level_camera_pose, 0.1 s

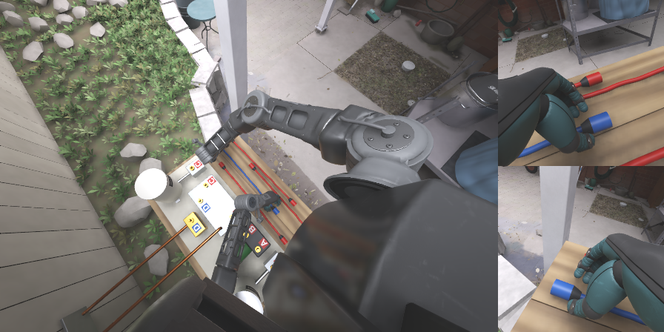R -170 867 418, -24 93 28, 76 0 65, 34, tips 15 23 124, 24 71 125, 6 71 125, -10 40 66. L 123 870 69, 24 93 -29, -77 0 -64, 34, tips 15 -22 125, 24 -71 125, 6 -71 126, -10 -40 66. Base. Camera 900, 0 95 31, 100 0 0
R457717355476593528576500565034t500500500i500500500m500500500r500500500 L531718267524593471423500436034t500500500i500500500m500500500r500500500 B500500500

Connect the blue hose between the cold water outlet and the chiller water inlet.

R456720356476593528576500565034t500499500r500500499 L532721266523593471423499437034m501500500r500501500
